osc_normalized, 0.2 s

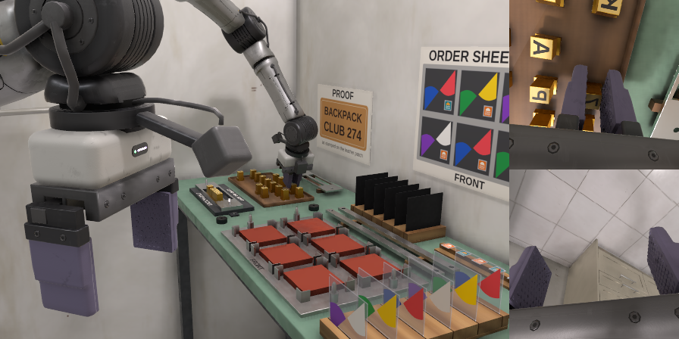R 410 -485 1169, 0 0 -100, 0 -100 0, 94. L 233 596 922, -23 26 -94, 74 67 0, 16. Base. Camera 626 -766 1326, -34 91 -25, 94 35 -2

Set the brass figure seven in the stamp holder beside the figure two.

[0.000, 0.000, 0.000, 0.000, 0.000, 0.000, -1.00, -0.009, -0.003, 0.109, 0.000, 0.000, 0.000, 1.00, 0.000, 0.000, 0.000]
